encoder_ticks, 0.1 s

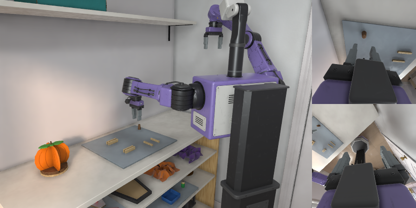R joints 148 0 13 33 57 -153 73, 539 -200 554, 0 0 -100, 0 -100 0, 94. L joints 94 36 72 61 -52 -93 -15, 631 294 99, -1 0 -100, -91 -41 0, 40. Torso joints 772. Base. Camera -780 662 599, 91 -32 -27, -34 -94 0
3727,2044,2201,2426,2694,306,2876,94,3116,2463,2862,2747,1461,989,1878,40,772,0,0,2048

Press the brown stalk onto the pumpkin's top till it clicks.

3728,2044,2201,2427,2695,306,2877,94,3080,2406,2857,2684,1447,1031,1857,40,772,0,0,2048
